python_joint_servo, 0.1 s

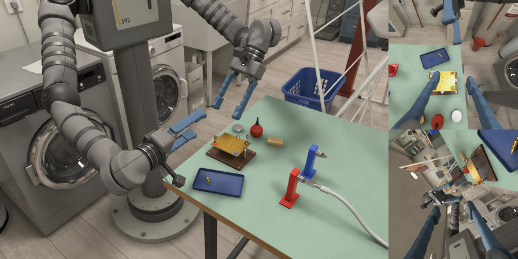R joints 49 26 -36 47 -92 120 -22, 589 -129 176, -22 97 -5, -37 -13 -92, 70. L joints 48 22 -39 93 -140 106 -74, 564 17 154, 3 -62 -78, -100 -4 -1, 70. Camera 1124 -531 639, -65 49 -58, 62 78 -4
right.servo_j([0.862, 0.447, -0.632, 0.826, -1.599, 2.089, -0.384])
right.gripper.move(0.070)
left.servo_j([0.831, 0.386, -0.681, 1.619, -2.436, 1.846, -1.283])
left.gripper.move(0.070)

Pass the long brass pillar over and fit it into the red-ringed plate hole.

finish()
